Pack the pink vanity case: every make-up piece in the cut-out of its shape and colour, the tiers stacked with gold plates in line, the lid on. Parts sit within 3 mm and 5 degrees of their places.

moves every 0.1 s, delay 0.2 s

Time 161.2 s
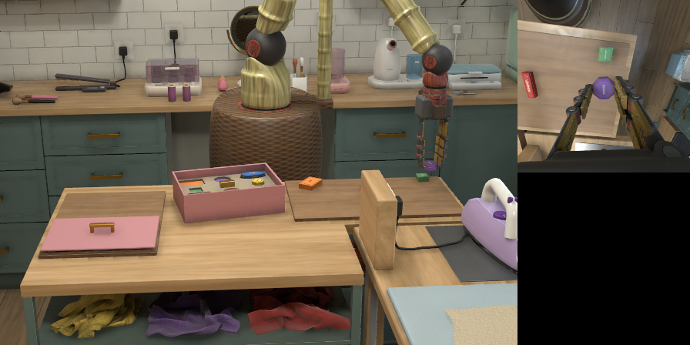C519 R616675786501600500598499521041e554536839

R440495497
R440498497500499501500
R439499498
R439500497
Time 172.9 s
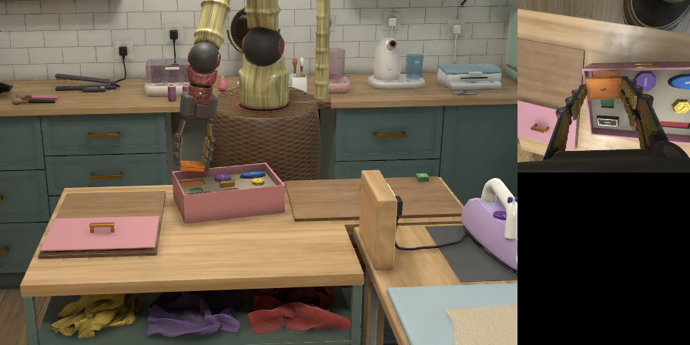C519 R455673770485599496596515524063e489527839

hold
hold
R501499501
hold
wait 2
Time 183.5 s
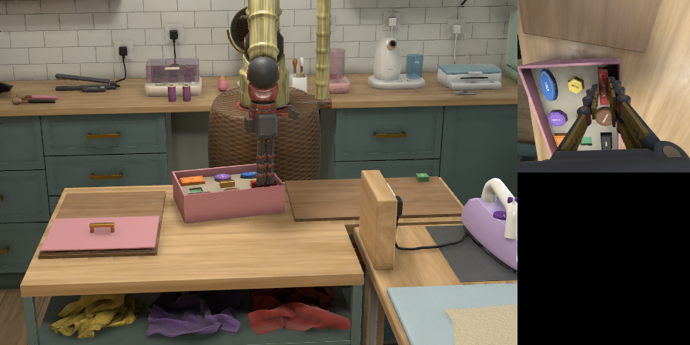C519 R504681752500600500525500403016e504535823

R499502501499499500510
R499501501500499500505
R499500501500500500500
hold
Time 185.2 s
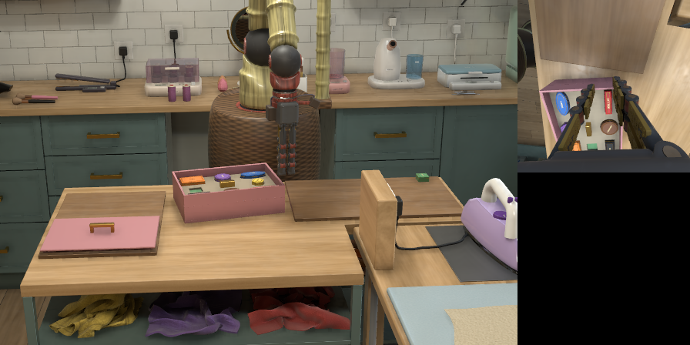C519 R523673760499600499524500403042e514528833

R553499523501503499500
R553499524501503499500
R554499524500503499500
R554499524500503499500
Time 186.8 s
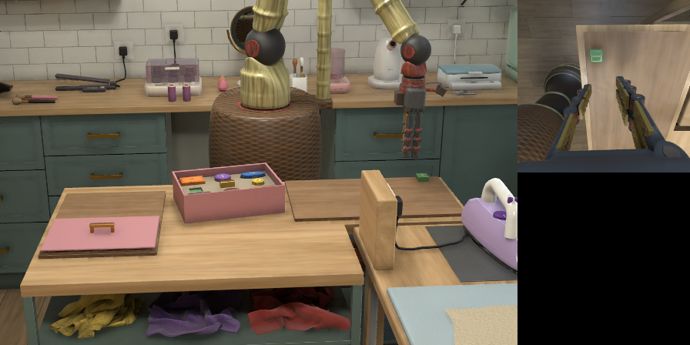C519 R612675797499600499508499400046e554535845

R508521504
R501511501
hold
R499498501
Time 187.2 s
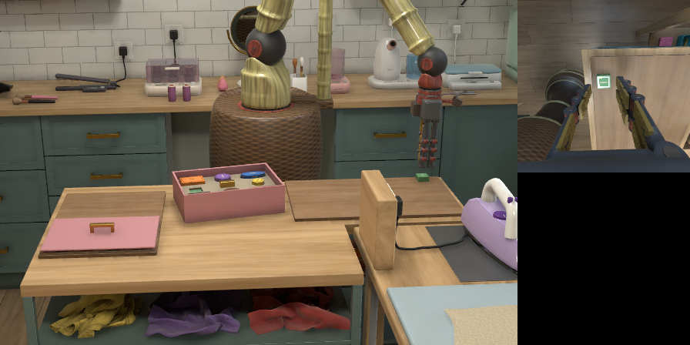C519 R620685801499600500508500400046e561541843

hold
hold
R499507500
R498515500
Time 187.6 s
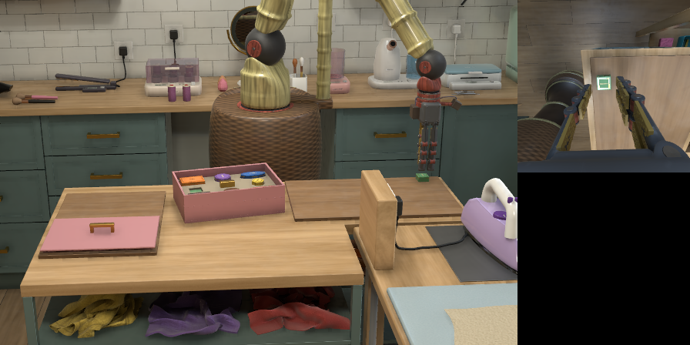C519 R620685801500600500508500400046e560540843

R497518501
R498513501500500499480
R499507501
R499503501
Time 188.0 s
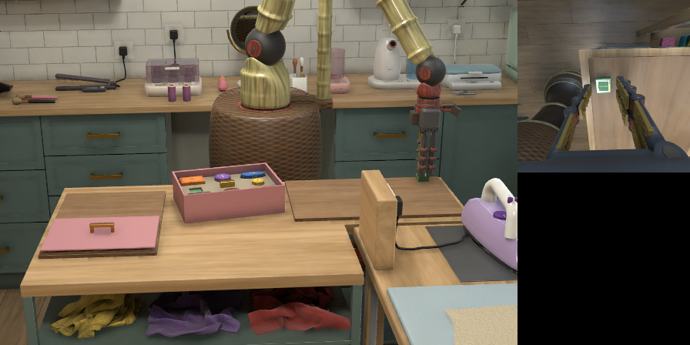C519 R619691801500600500508500400046e563544841

hold
hold
hold
R499498501500500500493
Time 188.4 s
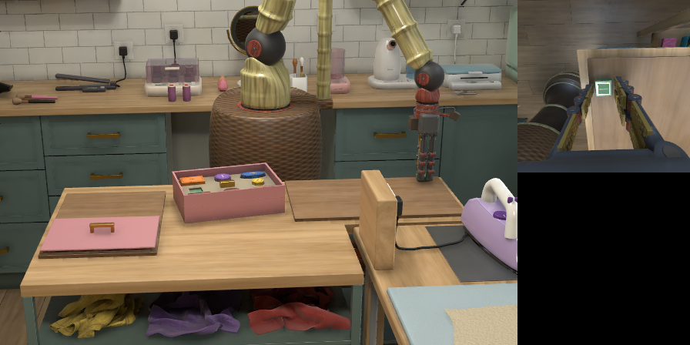C519 R619693801500600500508500400032e563545841

hold
hold
hold
R499488501
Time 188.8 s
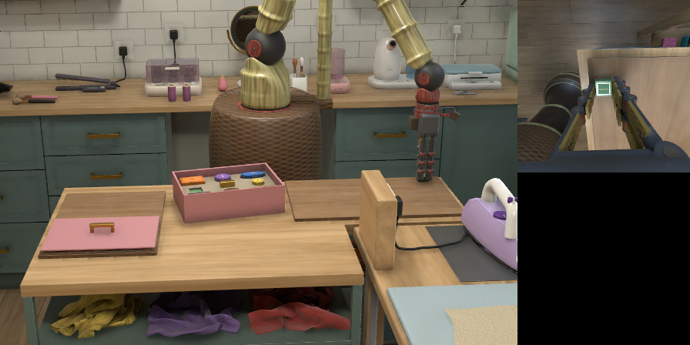C519 R619693801500600500508500400030e563545841

R498477501
R491462498
R480456497500499500500
R466458492
R453468489501499501500
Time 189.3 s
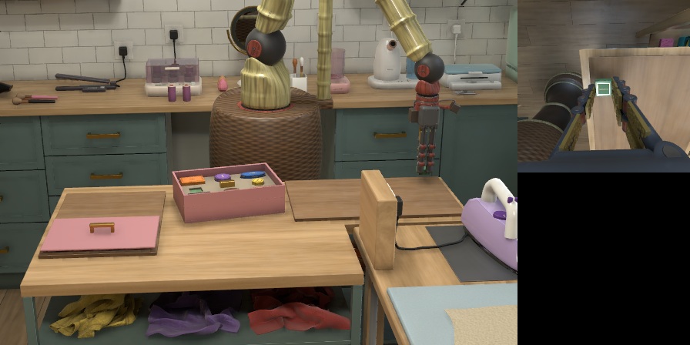C519 R617683800501600500508499400030e556537844

R445480486501499501500
R442489484500498501500
R440496485500498501500
R440499485500498502500
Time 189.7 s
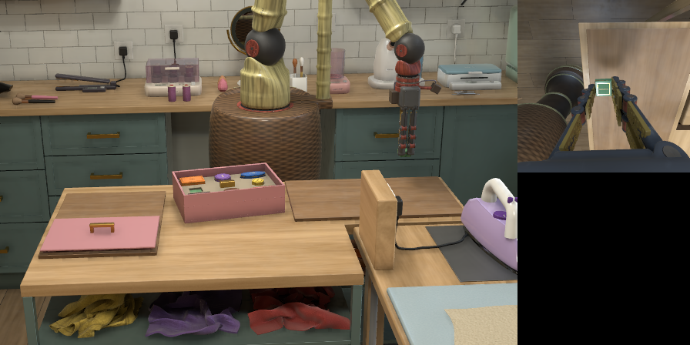C519 R599672795501600500510500400030e542529846

R440500486500498502500
R439500486500497501500
R439500485
R439500485499498501500
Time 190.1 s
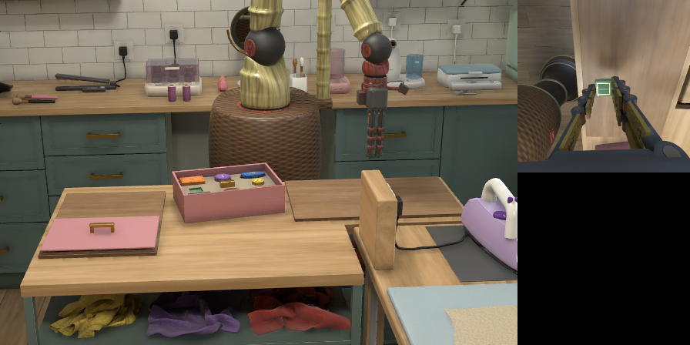C519 R575672788501600500513500401030e530526846

R440500485500498502500
R440500485500497502500
R440501485
R440501485499498501500
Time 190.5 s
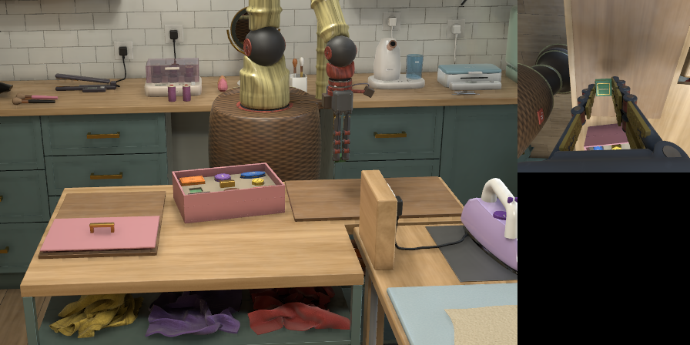C519 R551672781501600501516500401030e521525844

R440500485499498501500
R439500485500497501500
R439500485
R440501484500498501500
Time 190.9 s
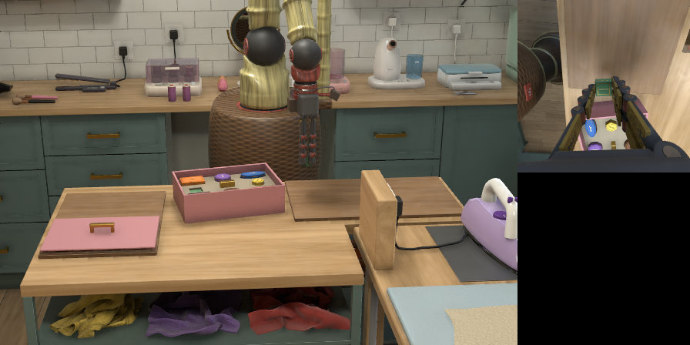C519 R527673775501600500519500402030e512525842

R440500485499498501500
R440500485499498502500
R440500485500498502500
R440501485500498501500
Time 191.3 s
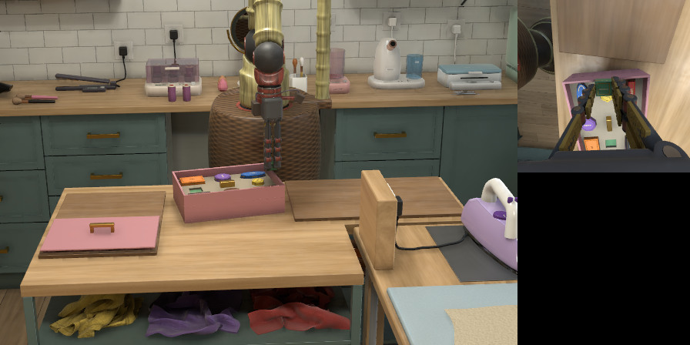C519 R503673768502600500522500402030e502526837

R439501484
R440500484500499501500
R444500486
R450501488
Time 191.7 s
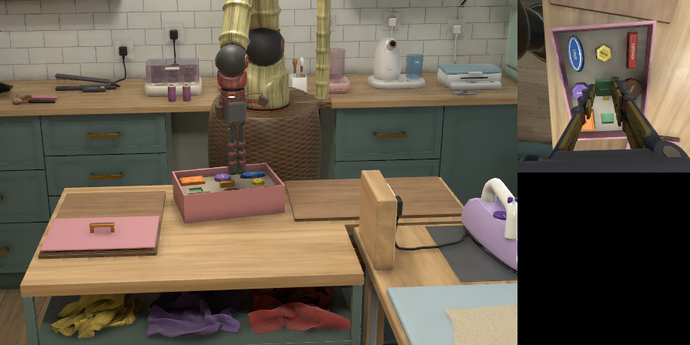C519 R479674761502600500524500403030e492530832

R461500491499499501500
R473499493
R487499497
hold
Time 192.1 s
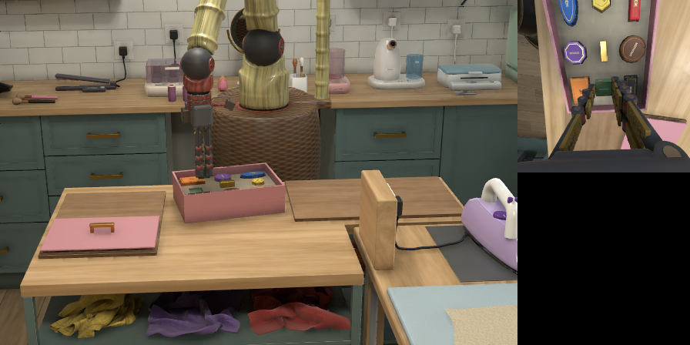C519 R460674756501600500525500403030e484533828

R501499501500500501500
hold
hold
R500505500
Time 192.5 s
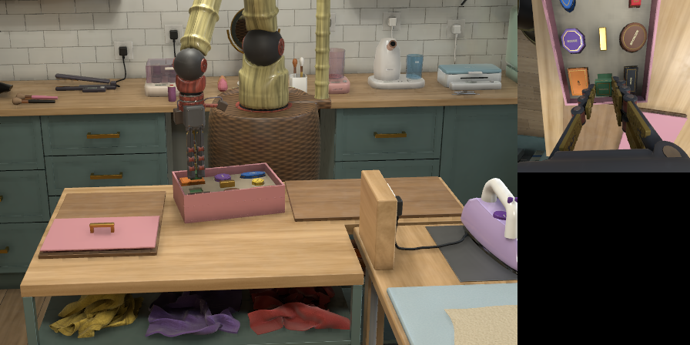C519 R458674756500600500525500403030e484533827

R500511499
R500516500
R500516500
R500513502
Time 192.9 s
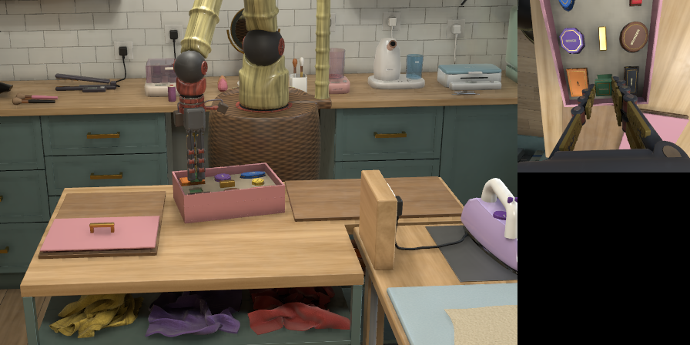C519 R458677755500600500525500403030e483535825

R501508501
R501504501
R501503501500500500510
R500502501500500500505
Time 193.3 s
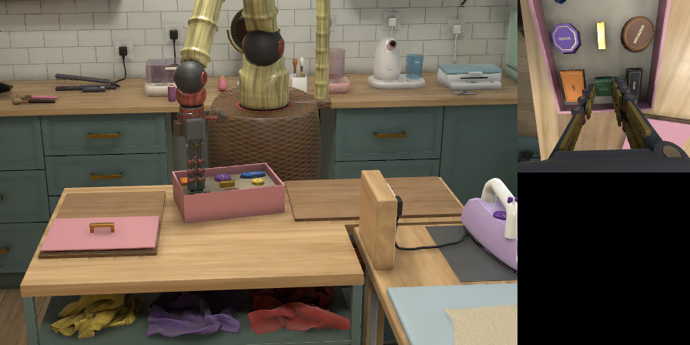C519 R458683755500600500525500403030e482537823

hold
hold
hold
hold
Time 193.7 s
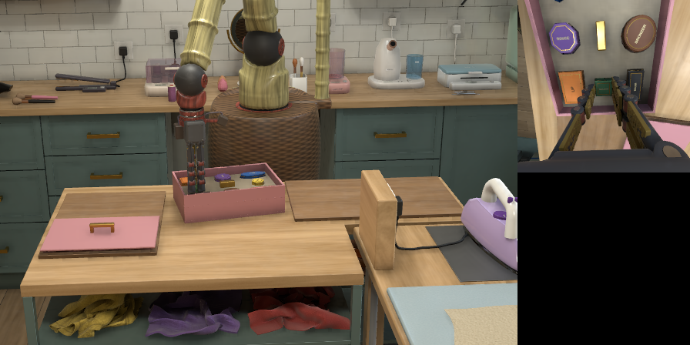C519 R458684755500600500525500403036e482538822

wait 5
R502498502
hold
hold
R501499501
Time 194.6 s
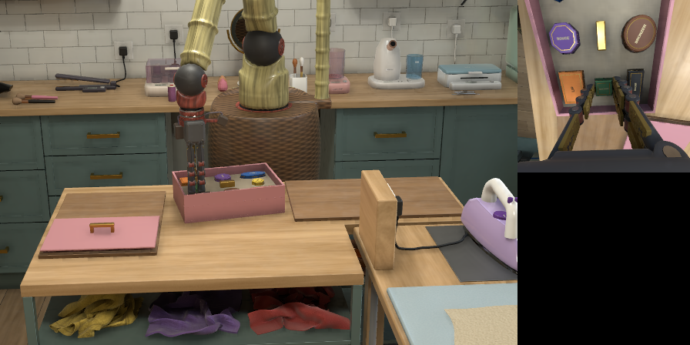C519 R458684755500600500525500403035e482538822

hold
hold
R499490500
R497482497500500500495
R487476488
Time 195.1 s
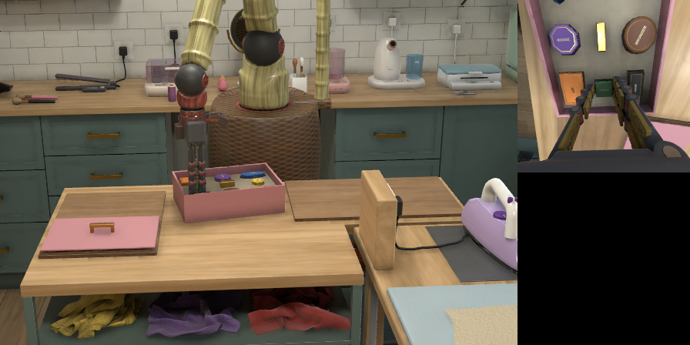C519 R459684755500600500525500403035e482537823

R476477478500501500500
R465482468500502500500
R461489465500503501500
R460495463500504501500
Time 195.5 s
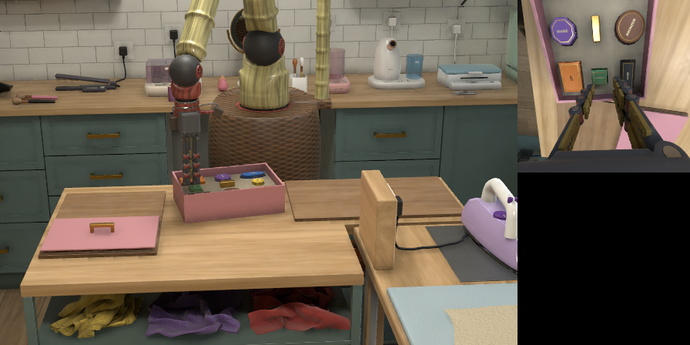C519 R452675749501600500524500403035e479538821

R460496463499505501500
R461498464499506501500
R460498464499506501500
R461500463499505501500
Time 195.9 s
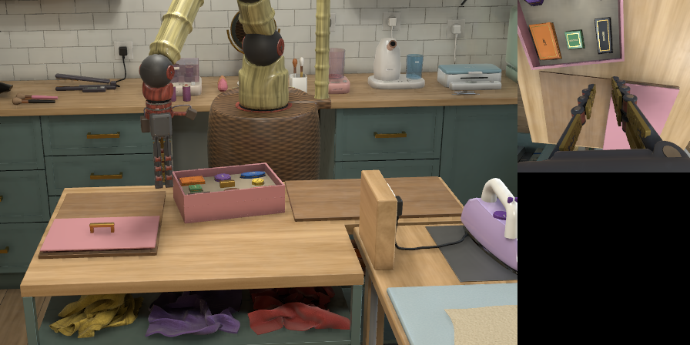C519 R435674733501600501518501402030e471547811

R461502463499505501500
R461505464499506501500
R462507465499506501500
R467512469499504501500
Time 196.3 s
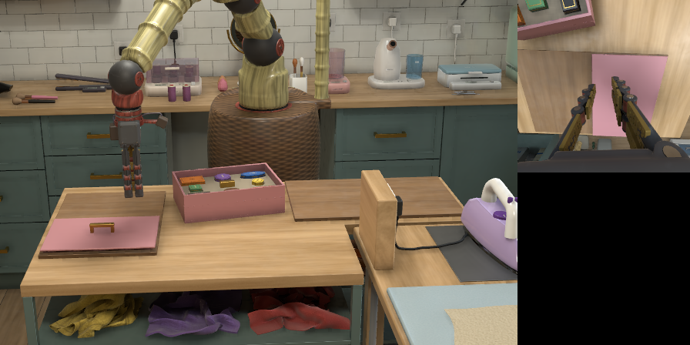C519 R419674718501600501510501401030e461562801

R474516475499503501500
R485518485
R494515494
R500508500
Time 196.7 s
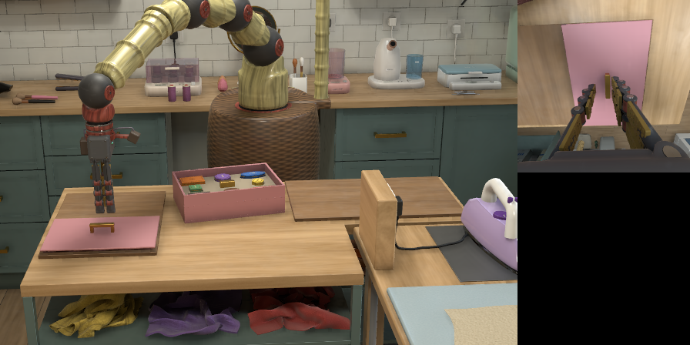C519 R406680706501600501504501400030e454580793

hold
hold
R501498501
hold
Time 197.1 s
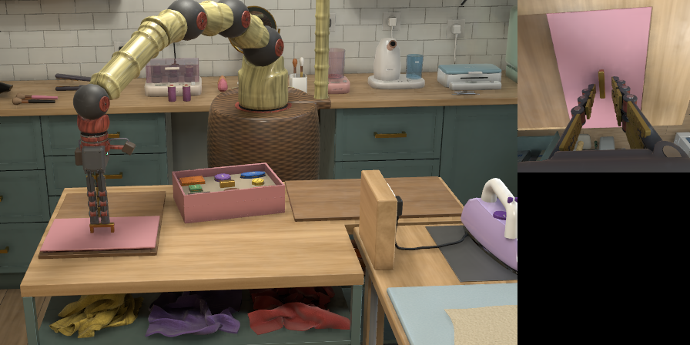C519 R405684705500600500504500400030e454582793

R501501502
R501507504
R501511505
R501512504
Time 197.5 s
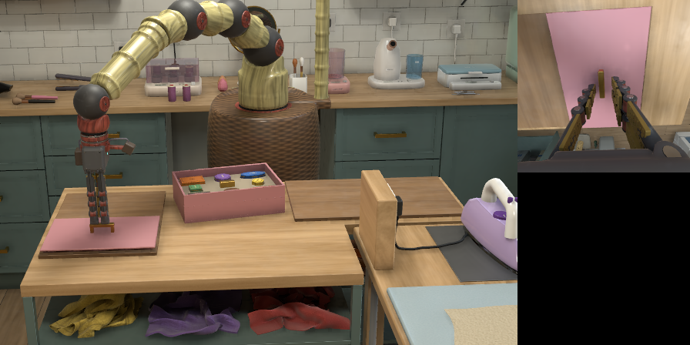C519 R405685705500600500505500400030e454582792

R501509502499500500470
R501506502
R501502501
R501499501500500500500
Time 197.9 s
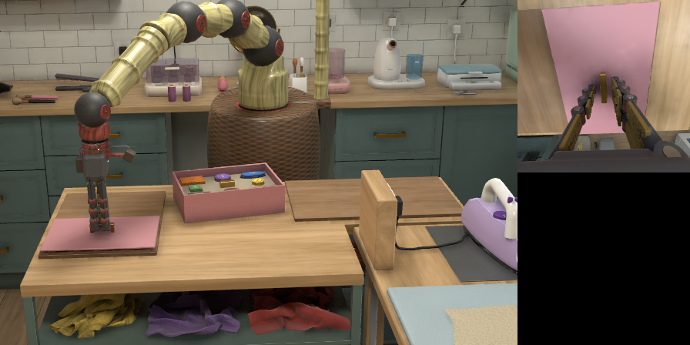C519 R405690706500600500505500400030e453584792

R502498501
hold
hold
hold
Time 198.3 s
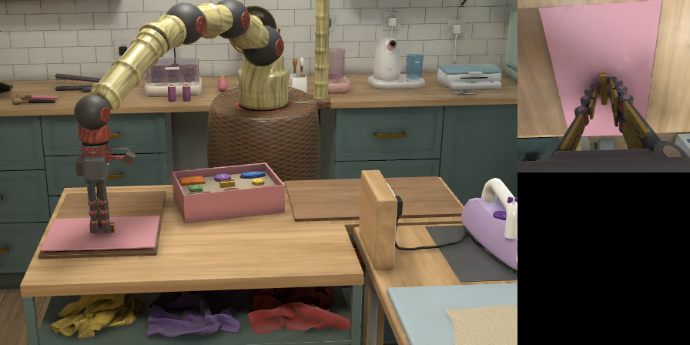C519 R405691705500600500505500400014e453584792

hold
hold
hold
R501497502
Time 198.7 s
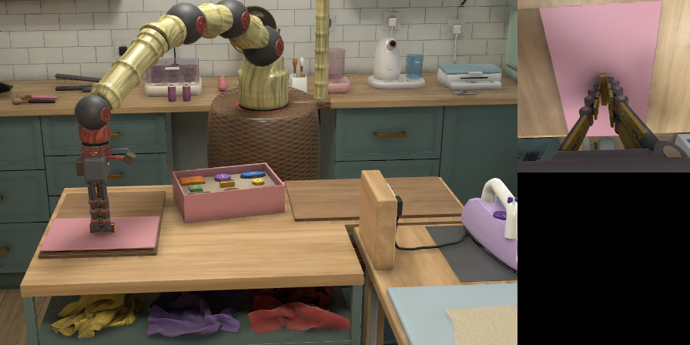C519 R405691705500600500505500400011e453584792

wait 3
R502487501
R503476502
R507462505500499500500
R515456512500498500500
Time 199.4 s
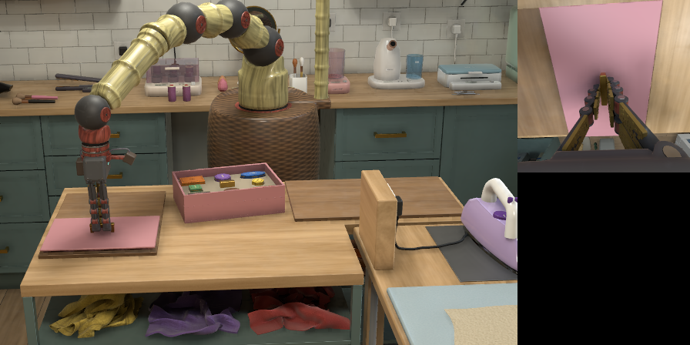C519 R405689705500600500505500400011e454582793

R526458519500497500500
R535467526500497500500
R541480530501497500500
R542487531501496500500
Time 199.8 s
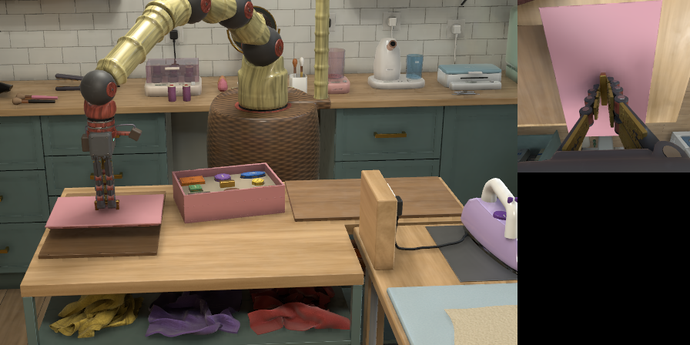C519 R412673711500600499508499400011e460564800

R543494532501496499500
R544497532501496499500
R544499533501496499500
R544498533501496500500
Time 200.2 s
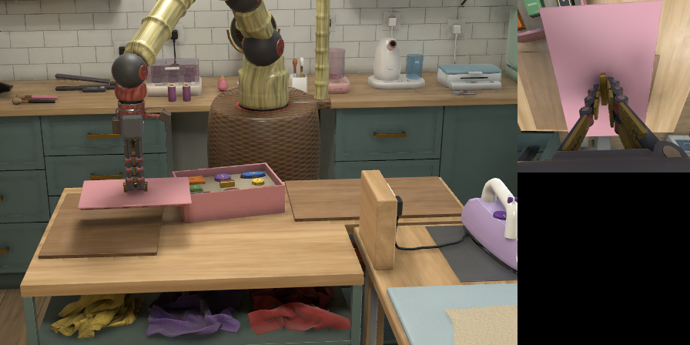C519 R429670723499600499513499401011e470549809

R544498533501497499500
R544498532501497499500
R544499532500496499500
R544499533500496500500
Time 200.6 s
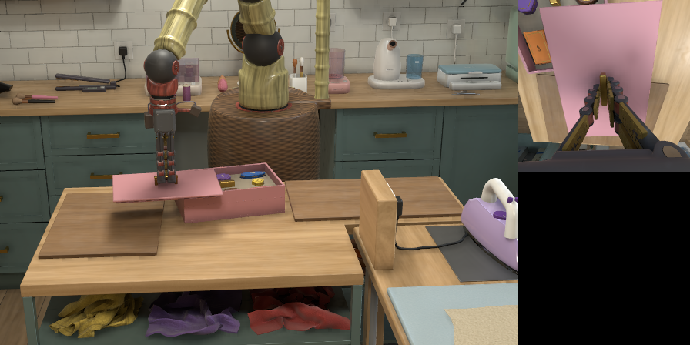C519 R447670736500600500518500402011e479539818

R544499533501497500500
R543499532501497499500
R542499531
R538499528500498499500
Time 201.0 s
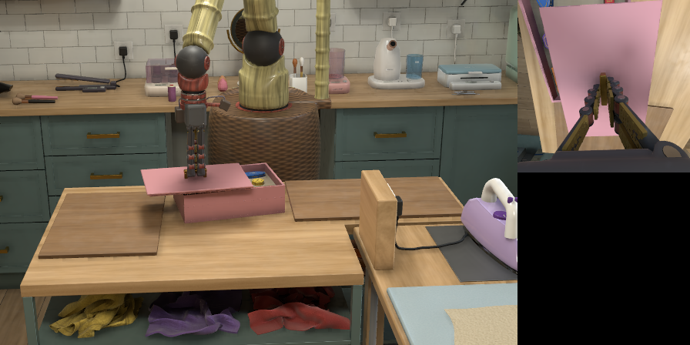C519 R464671749499600500522500403011e488532827

R530498523
R520498516
R510498508
hold
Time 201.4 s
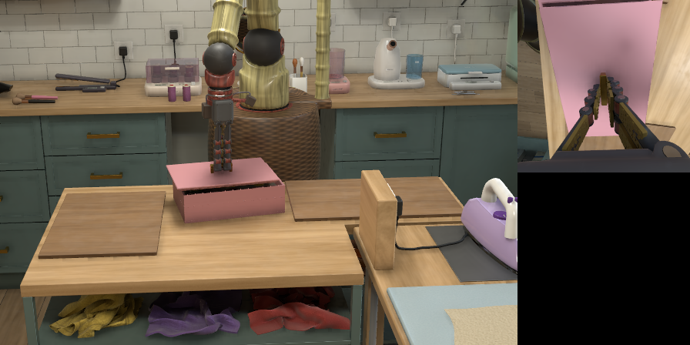C519 R478671760499600499525499403011e494528833

hold
hold
hold
hold
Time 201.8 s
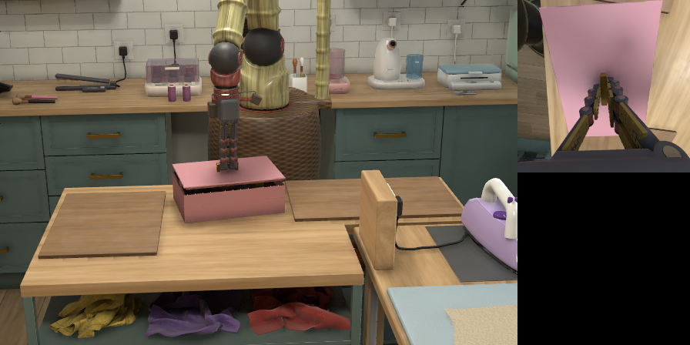C519 R480671760500600500525500403011e494528834

hold
R499499501
hold
hold
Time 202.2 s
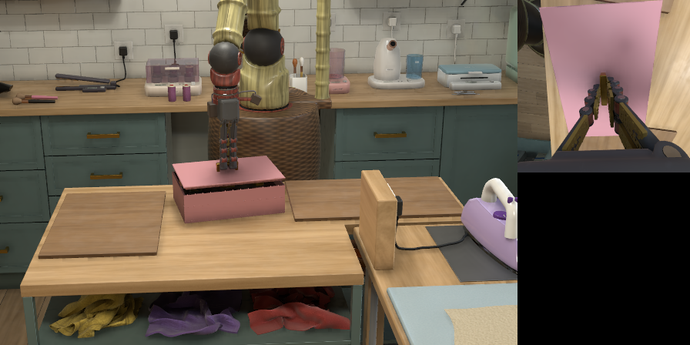C519 R480671761500600500525500403011e494528834

hold
R500500501
R499503502
R499505502
R500504501
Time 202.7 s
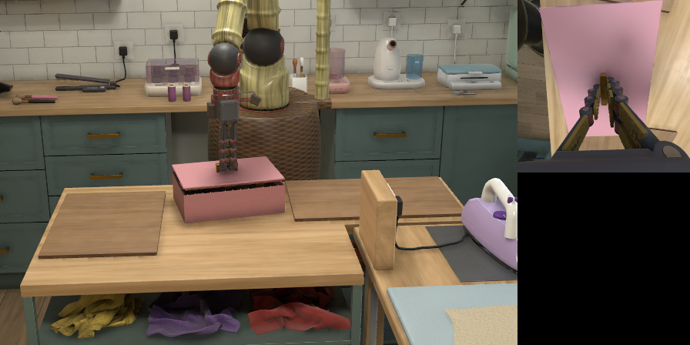C519 R480672761500600500525500403011e494529833

R500503501
R500502501
R500502501
R500502501
